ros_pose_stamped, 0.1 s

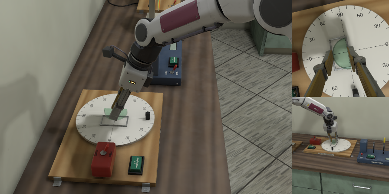R 698 183 74, 28 28 -92, 71 -70 0, 34. Camera 49 597 711, 61 -50 -61, -64 -77 -1
pose: {position: {x: 0.6975, y: 0.1831, z: 0.0736}, orientation: {x: -0.904, y: -0.376, z: -0.189, w: 0.077}}
gripper: {position: 0.0339}

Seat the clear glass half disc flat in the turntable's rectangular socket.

pose: {position: {x: 0.6982, y: 0.1854, z: 0.0728}, orientation: {x: -0.903, y: -0.376, z: -0.191, w: 0.078}}
gripper: {position: 0.0258}
